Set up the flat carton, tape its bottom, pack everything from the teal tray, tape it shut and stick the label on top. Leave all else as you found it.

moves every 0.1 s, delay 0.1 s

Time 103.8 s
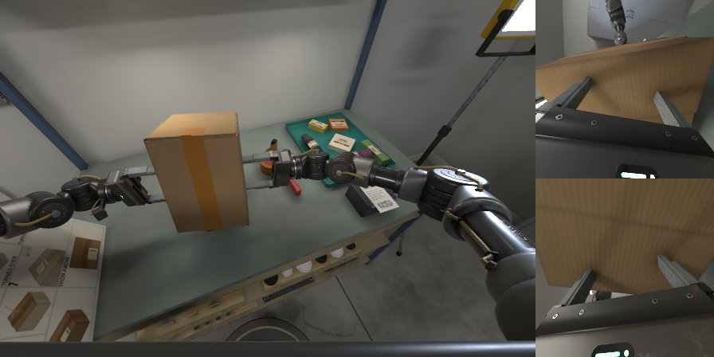C549 R482608351402500482498600509110e597587318 L431608342599500515499600510110e348569273 E500549

R508503501520493502500 L518505499518502505500e504495512
R508504501520493502500 L517506499518502505500
R507505502520492502500 L517506499518501506500
R507505502520492502500 L516506499518501507500
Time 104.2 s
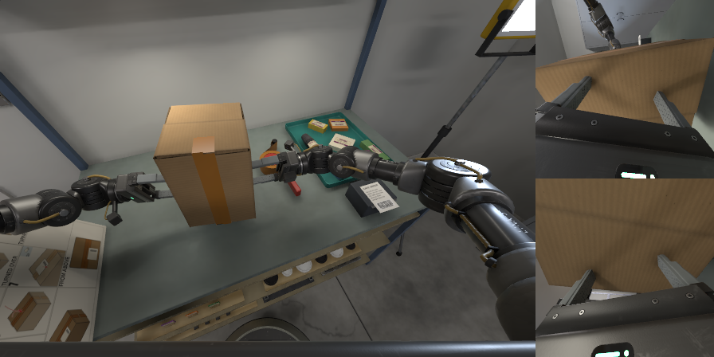C549 R487610353404503473492593535110e596582320 L436610342599503513493593536110e349568277 E500549

R506503501520493502500 L516504499518501507500
R506502501520493501500 L516503499518502508500
R506501501520493501500 L515502499518501508500
R505503501520494502500 L514504499517501508500
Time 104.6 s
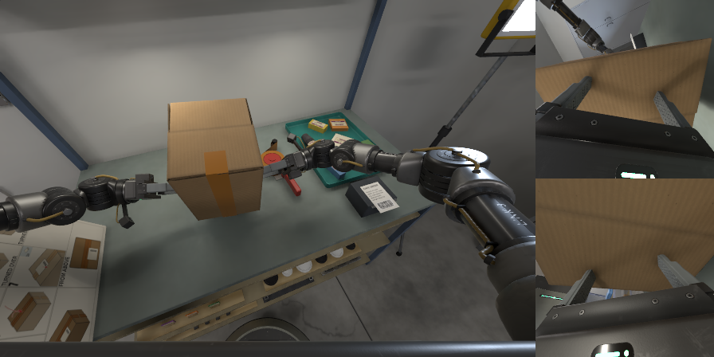C549 R492612354407508465485580558110e594576323 L441611341599508514485580558110e350567279 E500549

R504505501520494502500 L513506499517501509500
R503506501520494502500 L513508499517500509500
R503508501520495502500 L512509499517500509500
R502512500520495502500 L511512499517500510500
